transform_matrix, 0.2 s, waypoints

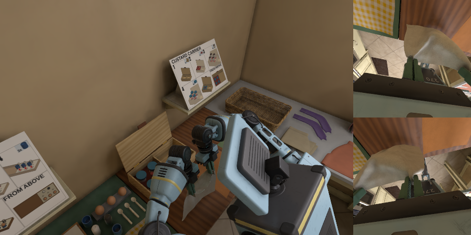R 394 6 262, -34 0 -94, 0 -100 0, 9. L 390 156 263, -34 -1 -94, 1 -100 1, 2. Base. Camera 87 597 1141, 51 -57 -65, -74 -67 0
right matrix: 0.939 -0.001 -0.343 0.394 -0.002 -1.000 -0.004 0.006 -0.343 0.004 -0.939 0.262; gripper: 0.009
left matrix: 0.940 0.006 -0.341 0.390 0.003 -1.000 -0.008 0.156 -0.341 0.007 -0.940 0.263; gripper: 0.002
base: 0.000 0.000 0.000

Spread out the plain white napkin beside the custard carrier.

right matrix: 0.940 -0.001 -0.342 0.394 -0.002 -1.000 -0.003 0.006 -0.342 0.004 -0.940 0.262; gripper: 0.005
left matrix: 0.940 0.006 -0.341 0.390 0.003 -1.000 -0.008 0.156 -0.341 0.006 -0.940 0.263; gripper: 0.000
